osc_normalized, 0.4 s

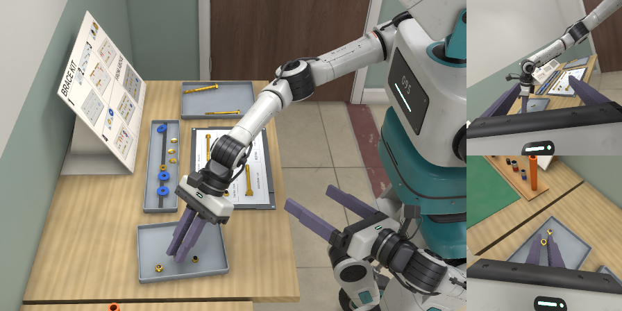R 648 145 43, 47 37 -80, 62 -78 0, 16. L 364 163 214, 60 -80 -7, -77 -55 -33, 128. Camera 619 926 1017, -9 -75 -66, -100 10 2

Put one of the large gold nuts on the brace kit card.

[-0.001, -0.001, 0.105, 0.000, 0.000, 0.000, 1.00, 0.000, 0.000, 0.000, 0.000, 0.000, 0.000, -1.00]
